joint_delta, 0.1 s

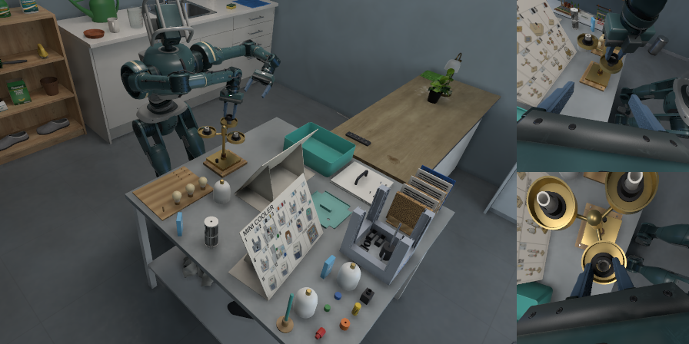R joints 106 -6 -97 84 100 -96 -33, 400 73 245, 11 -23 -97, -87 -50 2, 35. L joints 65 86 -58 111 -41 68 -62, 394 263 309, 14 -81 -57, -99 -17 0, 99. Torso joints 366. Base. Camera 1527 -1063 1193, -48 61 -63, 74 67 8

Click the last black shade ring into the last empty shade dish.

R498500499500498501501466 B500500500
